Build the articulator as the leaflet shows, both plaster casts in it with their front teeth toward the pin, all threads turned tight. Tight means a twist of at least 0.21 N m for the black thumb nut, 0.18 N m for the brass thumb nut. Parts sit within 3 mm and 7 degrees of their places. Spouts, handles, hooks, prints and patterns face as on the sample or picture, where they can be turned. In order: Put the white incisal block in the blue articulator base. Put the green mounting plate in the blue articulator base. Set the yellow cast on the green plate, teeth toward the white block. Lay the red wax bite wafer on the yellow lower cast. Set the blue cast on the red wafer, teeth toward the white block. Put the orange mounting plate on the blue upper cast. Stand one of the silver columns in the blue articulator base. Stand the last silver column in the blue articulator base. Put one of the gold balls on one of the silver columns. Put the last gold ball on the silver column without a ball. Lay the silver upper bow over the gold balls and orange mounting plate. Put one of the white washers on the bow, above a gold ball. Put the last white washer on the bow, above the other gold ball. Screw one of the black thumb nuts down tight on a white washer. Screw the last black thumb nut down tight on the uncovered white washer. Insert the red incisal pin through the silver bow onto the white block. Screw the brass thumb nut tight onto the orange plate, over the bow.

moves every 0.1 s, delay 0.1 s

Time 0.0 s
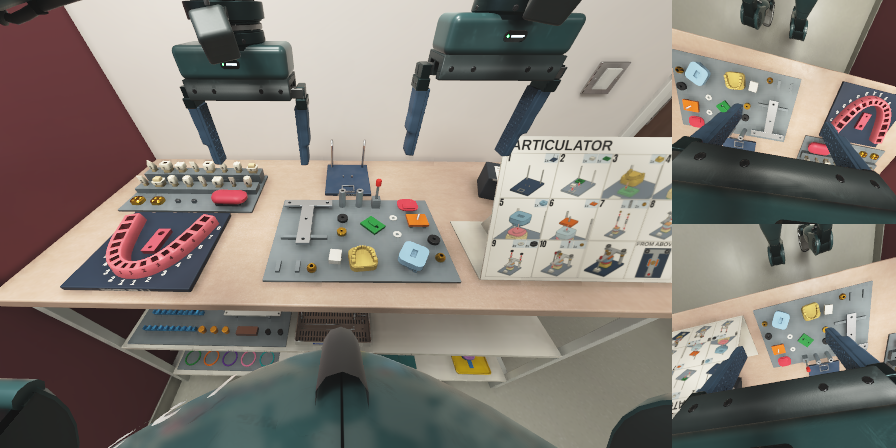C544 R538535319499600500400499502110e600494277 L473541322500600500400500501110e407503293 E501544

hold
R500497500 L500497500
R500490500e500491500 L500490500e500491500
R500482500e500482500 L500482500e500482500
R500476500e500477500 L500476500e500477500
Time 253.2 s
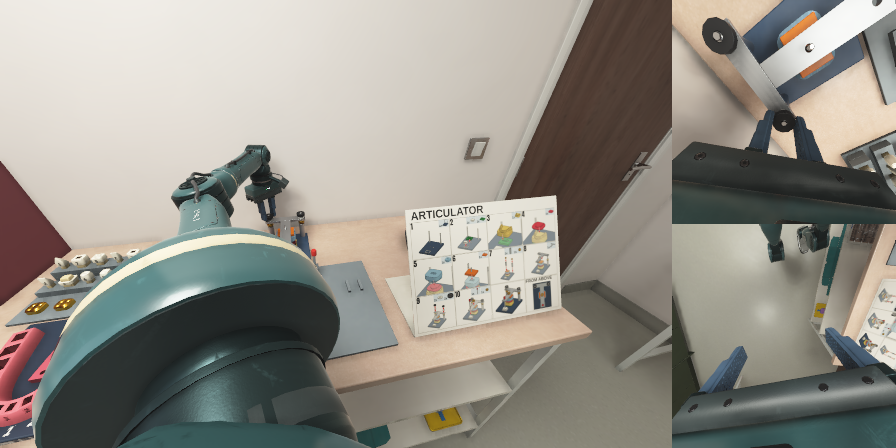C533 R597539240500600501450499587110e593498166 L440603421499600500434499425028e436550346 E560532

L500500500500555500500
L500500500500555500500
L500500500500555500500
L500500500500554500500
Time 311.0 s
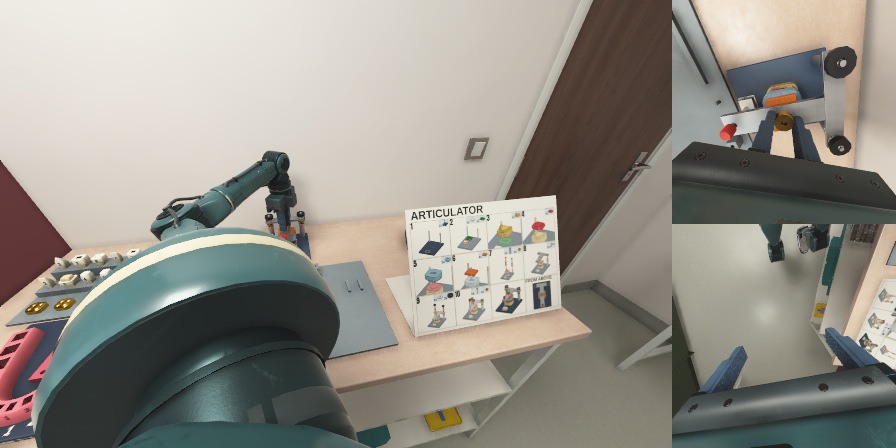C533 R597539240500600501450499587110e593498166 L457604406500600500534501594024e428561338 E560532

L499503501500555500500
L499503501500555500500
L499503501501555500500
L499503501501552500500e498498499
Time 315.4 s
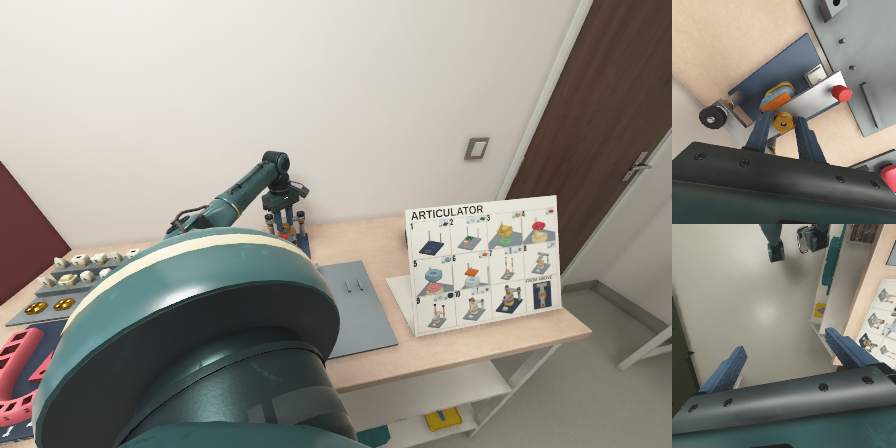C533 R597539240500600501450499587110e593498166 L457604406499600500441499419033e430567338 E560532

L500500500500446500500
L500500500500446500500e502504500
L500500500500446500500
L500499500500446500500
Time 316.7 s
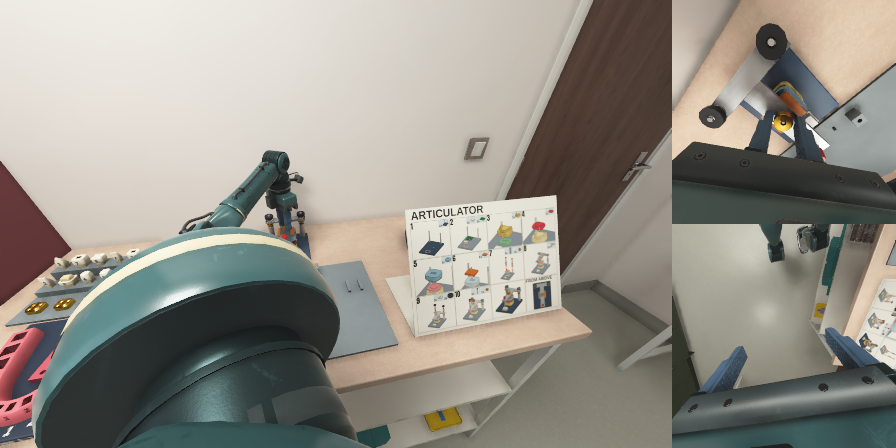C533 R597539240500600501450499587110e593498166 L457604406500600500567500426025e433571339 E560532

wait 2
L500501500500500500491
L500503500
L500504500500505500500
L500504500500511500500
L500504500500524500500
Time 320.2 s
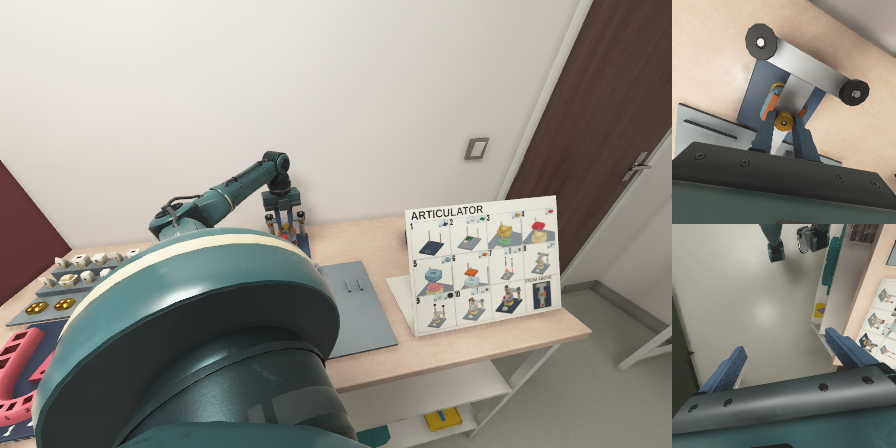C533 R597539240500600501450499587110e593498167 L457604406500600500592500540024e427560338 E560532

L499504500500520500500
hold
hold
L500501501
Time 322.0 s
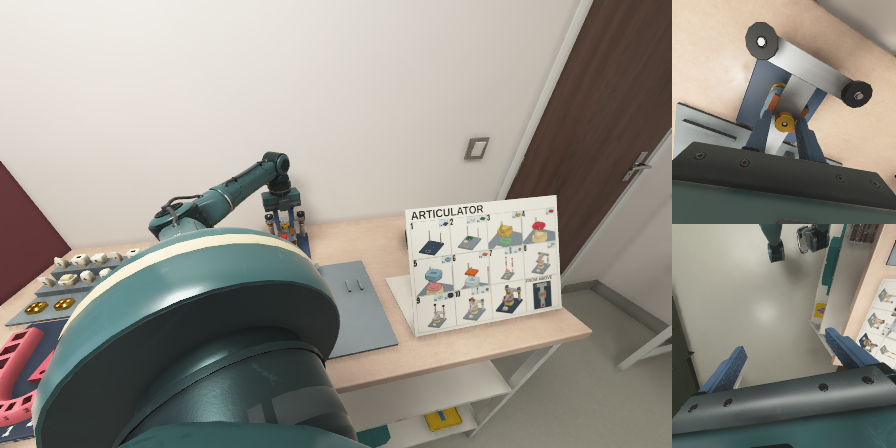C533 R597539240500600501450499587110e593498166 L457605406500600500587501549033e428560338 E560532

L500500500500446500500
L500500500500445500500
L500500500500445500500
L500500500499445500500e501500500
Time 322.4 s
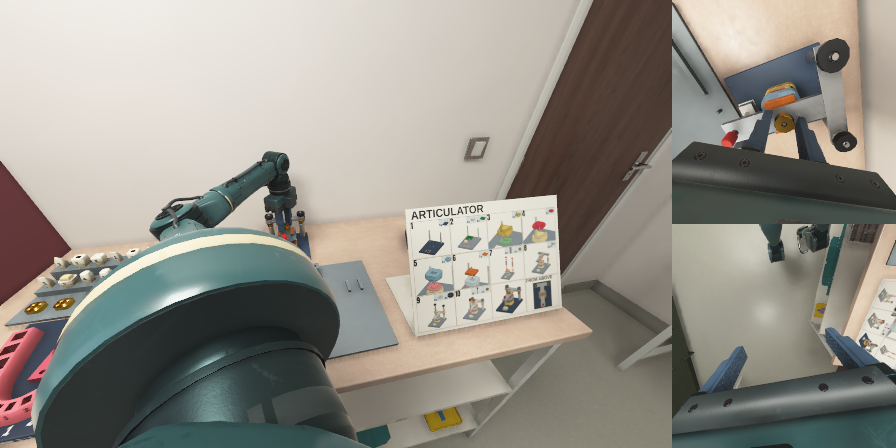C533 R597539240500600501450499587110e593498166 L457605406500600500527500596033e428561338 E560532

L500499500499446500500
L500499500500446500500
L500500499500446500500
L500500500500446500500
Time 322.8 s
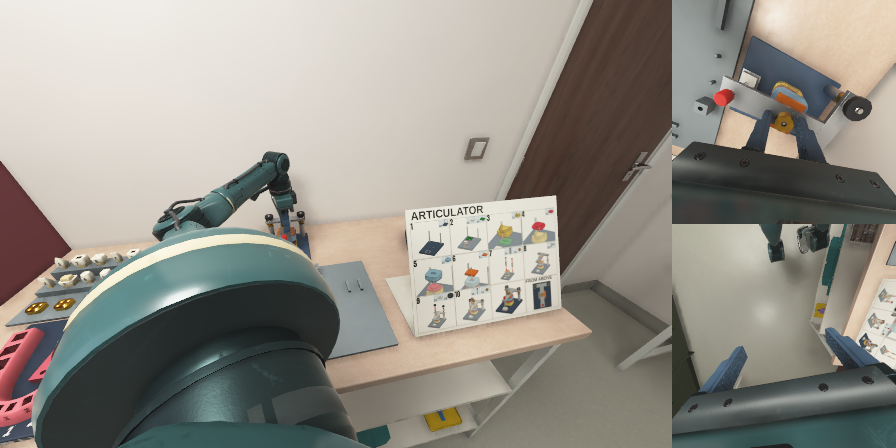C533 R597539240500600501450499587110e593498166 L457605406500600500450500587033e428562338 E560532

L500500500499445500500e501501501
L500500500499445500500
L500500500500445500500
L500499500500446500500
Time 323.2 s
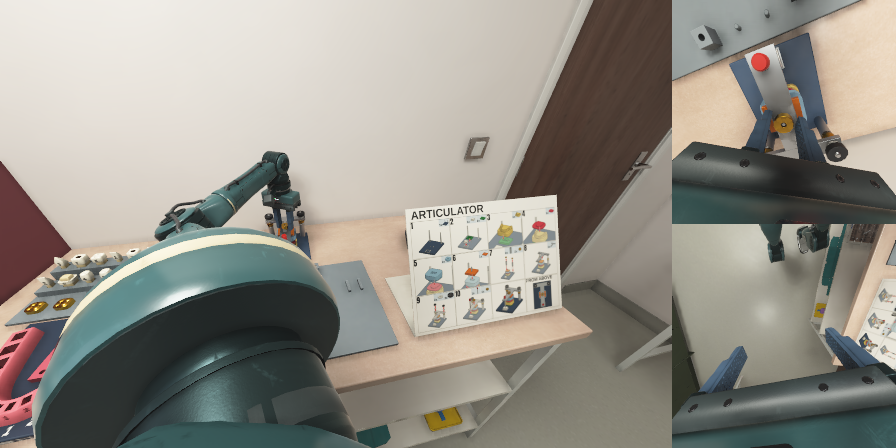C533 R597539240500600501450499587110e593498166 L457604406500600500404500527033e429563338 E560532

L500500500500446500500e501502500
L500500500500445500500
L500500500500446500500
L500500500499445500500
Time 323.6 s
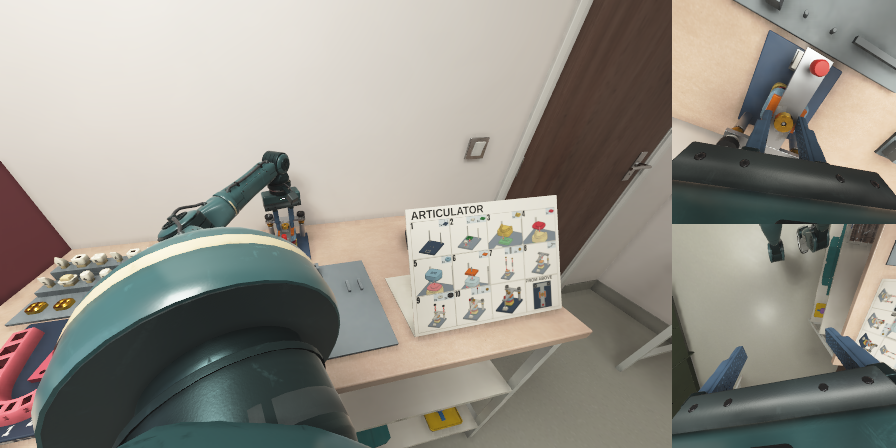C533 R597539240500600501450499587110e593498166 L457604406500600500413500451033e429565338 E560532

L500500500499446500500
L500500500500446500500e502504500
L500499500500446500500
L500499500500446500500
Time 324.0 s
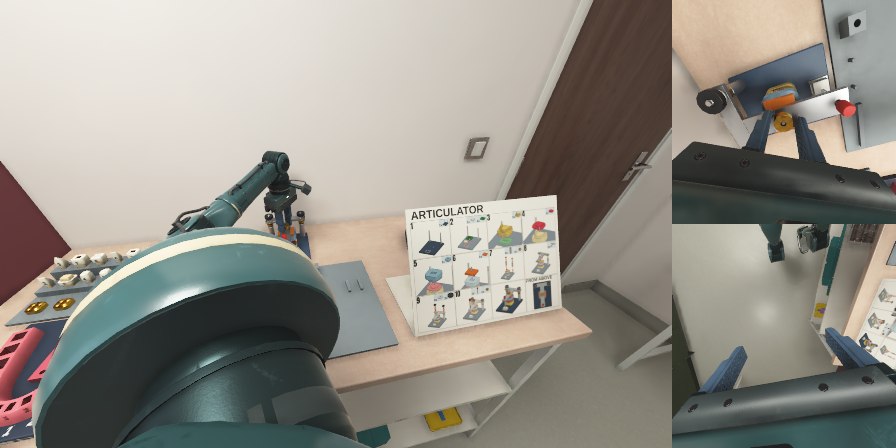C533 R597539240500600501450499587110e593498166 L457604406500600500473499404033e431567338 E560532

L500500500500445500500
L500500500500445501500e503505500
L500500500500456501500
L500500500500476500500
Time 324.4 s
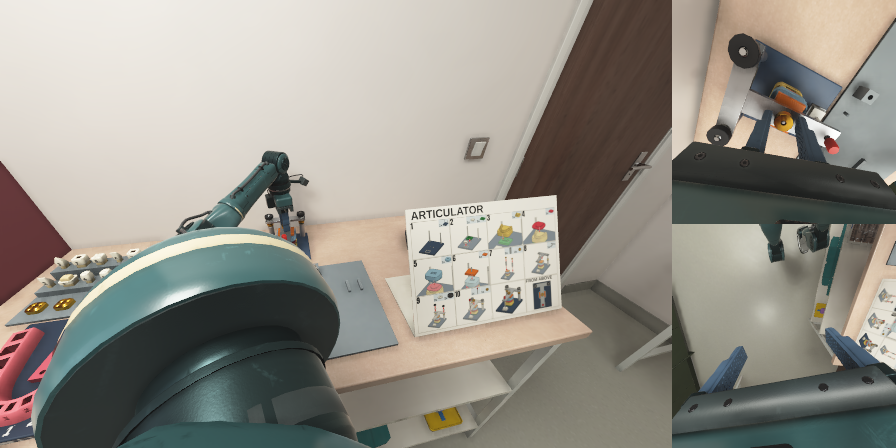C533 R597539240500600501450499587110e593498166 L457604406500600500541500409033e432570338 E560532

hold
hold
L500500500500501500485
hold
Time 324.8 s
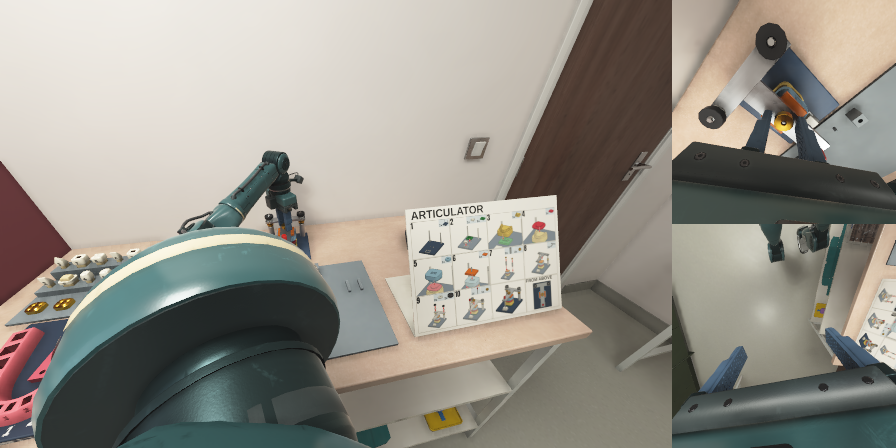C533 R597539240500600501450499587110e593498166 L457604406500600500567500426033e433571338 E560532

hold
hold
L500500500500499500500
L500500500500495500491
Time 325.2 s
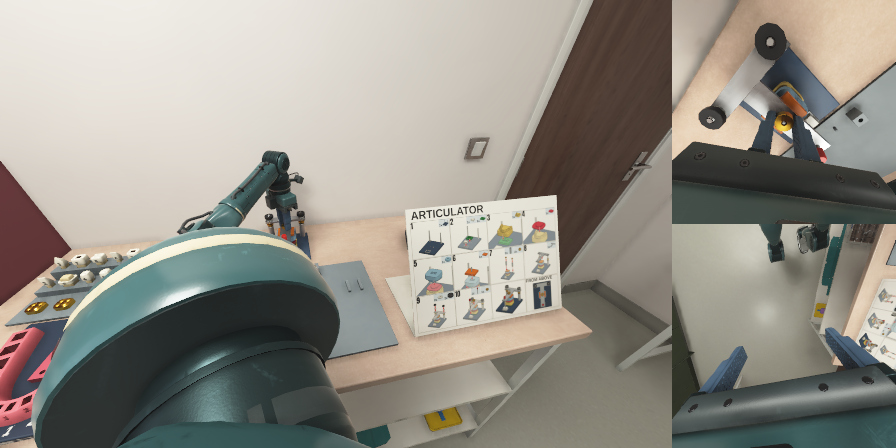C533 R597539240500600501450499587110e593498166 L457604406500600500566500425024e433571339 E560532

L500500500500491500500
L500500500500492500500
hold
hold
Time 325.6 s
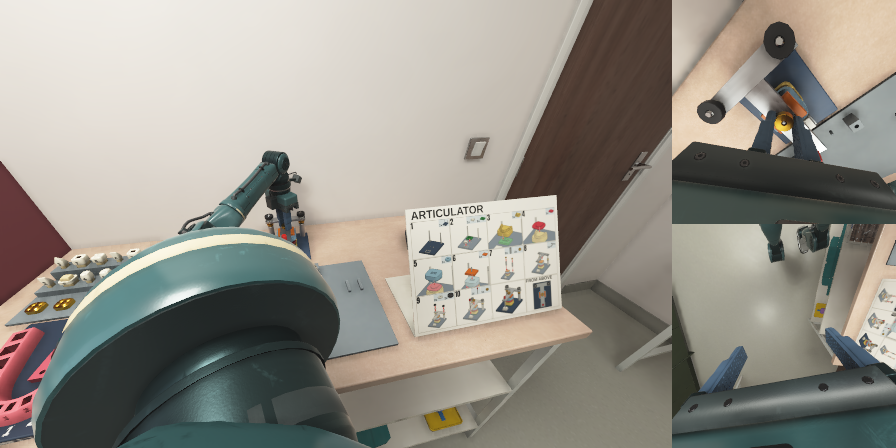C533 R597539240500600501450499587110e593498166 L457604406500600500573500432024e433571339 E560532

L500500500500497500500
L500500500500494500500
L500500500500495500500
hold
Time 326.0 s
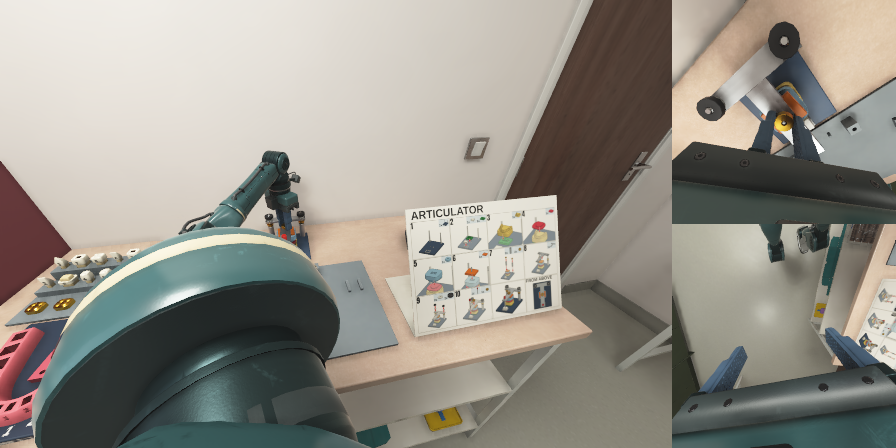C533 R597539240500600501450499587110e593498166 L457604406500600500577500436024e433571339 E560532

hold
L500498500
L500497500
hold
L500497500500501500500
L500497500500507500500
L500497500500515500500
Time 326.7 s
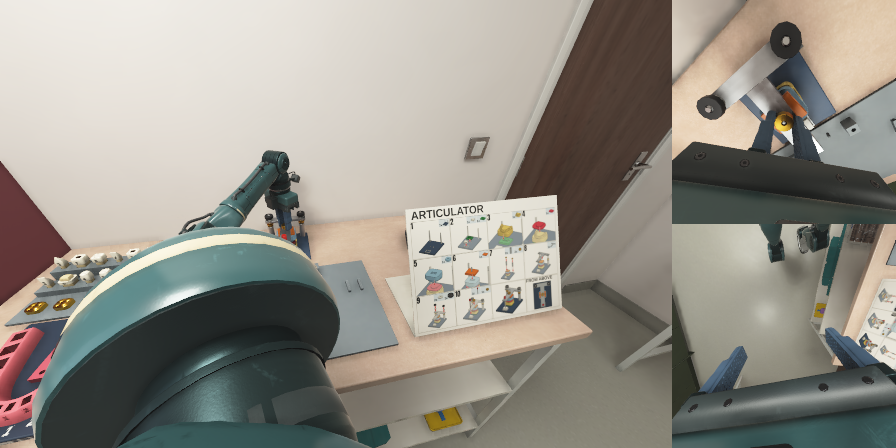C533 R597539240500600501450499587110e593498166 L457604406500600500577500436024e433571338 E560532

L500497500500527500500
L500497500500538500500
L500497500500544500500e495491500
L500497500500544500500
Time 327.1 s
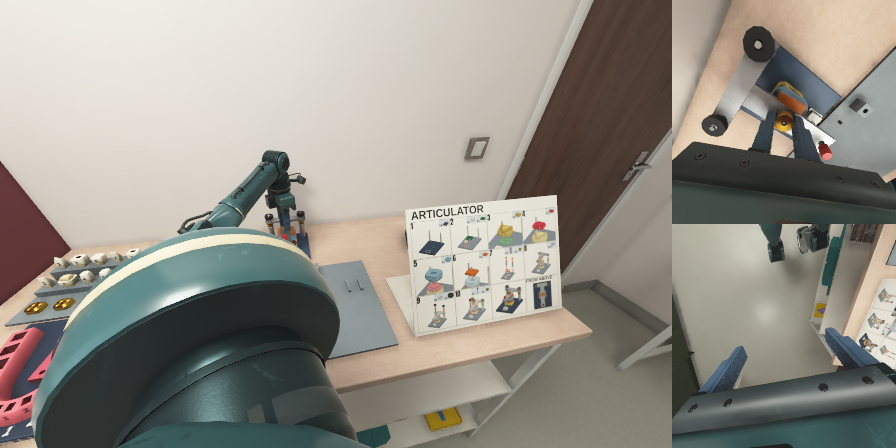C533 R597539240500600501450499587110e593498166 L457604406499600500556500417024e433570338 E560532

L500497500500545500500
L500497500500543500500
L500497500500533500500
L500497500500522500500
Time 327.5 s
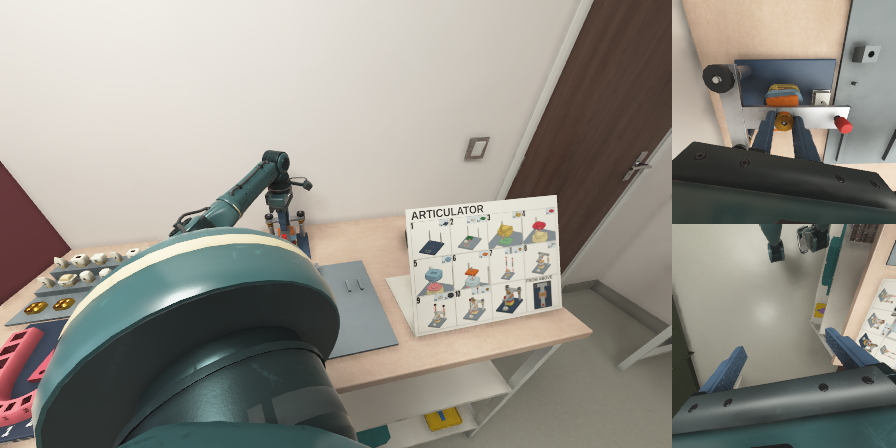C533 R597539240500600501450499587110e593498166 L457604406499600499488499401024e431568338 E560532

L500497500500516500500
L500497500500515500500
L500497500500515500500e498495500
L500497500500516500500
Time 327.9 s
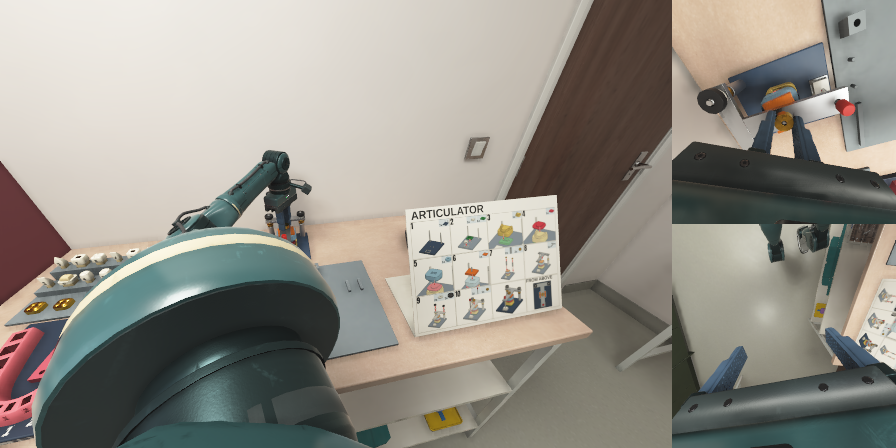C533 R597539240500600501450499587110e593498166 L457604406499600499461499408024e431567338 E560532

L500497500501526500500
L500497500501538500500
L500497500500544500500
L500497500500545500500
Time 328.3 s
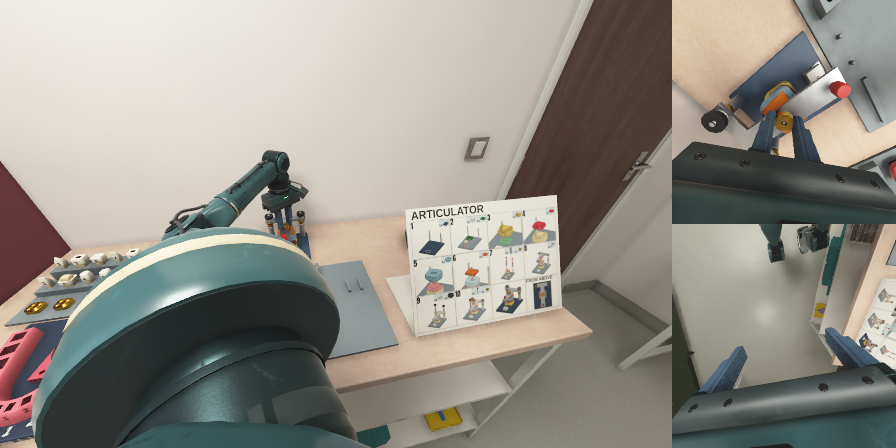C533 R597539240500600501450499587110e593498166 L457604406499600500436500423024e430566338 E560532

L500497500500544500500e497493500
L500497500500544500500
L500497500500545500500
L500496500500545500500
